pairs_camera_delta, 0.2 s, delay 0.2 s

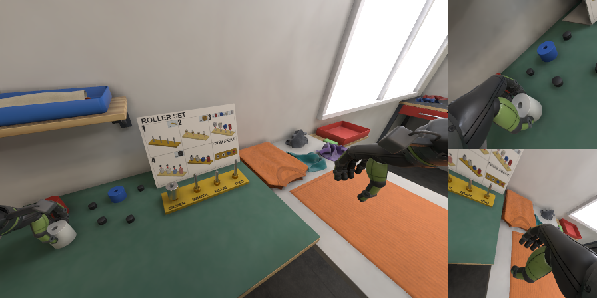R 300 85 366, 0 86 52, -8 -51 85, 49, tips 14 15 124, 21 79 125, 4 79 125, -13 80 122, -28 81 110. L -491 240 460, 0 85 53, 37 49 -79, 45, tips 16 -16 124, 21 -76 125, 3 -77 125, -13 -71 122, -28 -89 109. Base. Head 0 32. Camera 495, 0 -85 -52

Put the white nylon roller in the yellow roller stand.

R: position x=+0 y=+0 z=+0 grip=+1 thumb thumb_x=+0 thumb_y=+0 thumb_z=+0 index index_x=+0 index_y=+0 index_z=+0 middle middle_x=+0 middle_y=+0 middle_z=+0 ring ring_x=+0 ring_y=+0 ring_z=+0 little little_x=+0 little_y=+0 little_z=+0 | L: position x=+1 y=-8 z=-6 grip=-15 thumb thumb_x=+1 thumb_y=-27 thumb_z=-7 index index_x=-1 index_y=+15 index_z=-3 middle middle_x=+1 middle_y=+11 middle_z=-2 ring ring_x=+0 ring_y=+2 ring_z=+0 little little_x=+0 little_y=+0 little_z=+1 | base forward=+0 left=+0 turn_left=+0.0 | head pan=+0.2 tilt=+0.0
